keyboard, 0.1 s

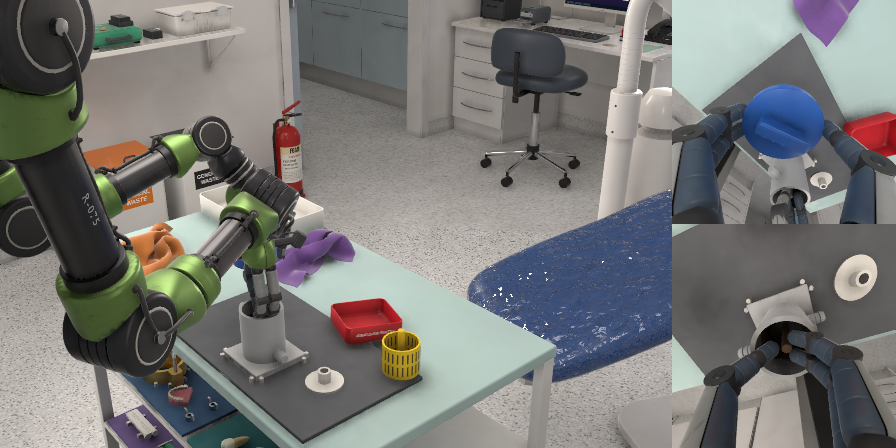R -145 687 1173, 0 100 0, 43 0 -90, 10, tips 0 -14 145, 12 13 146, -12 13 146. L -169 665 1340, 0 100 0, 100 0 -2, 78, tips 0 48 145, 12 -47 147, -12 -48 146. Base. Camera 1665, -1 42 91, 100 3 0

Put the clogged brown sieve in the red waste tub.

R> f1 x7 thumb 0 2 0 index 0 -1 0 middle 0 -2 0 L> x15
